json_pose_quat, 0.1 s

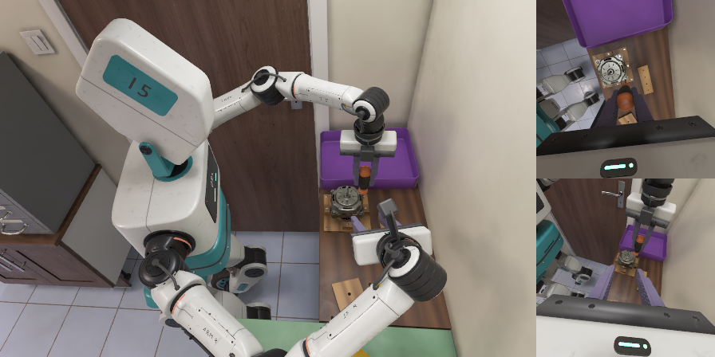R 504 -183 324, -1 77 -64, 100 0 0, 50. L 550 5 231, 0 0 -100, 96 -28 0, 29. Base. Camera 347 -581 970, -6 66 -75, 99 -8 -15
{"right": {"position": [0.504, -0.183, 0.324], "rotation": [0.304, -0.638, -0.640, -0.300], "gripper": 0.050}, "left": {"position": [0.550, 0.005, 0.231], "rotation": [0.002, 0.801, 0.599, 0.002], "gripper": 0.029}, "base": [0.000, 0.000, 0.000]}

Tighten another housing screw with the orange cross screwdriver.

{"right": {"position": [0.505, -0.183, 0.323], "rotation": [0.304, -0.639, -0.640, -0.300]}, "left": {"position": [0.549, 0.005, 0.227], "rotation": [-0.001, 0.922, 0.387, 0.000], "gripper": 0.000}}
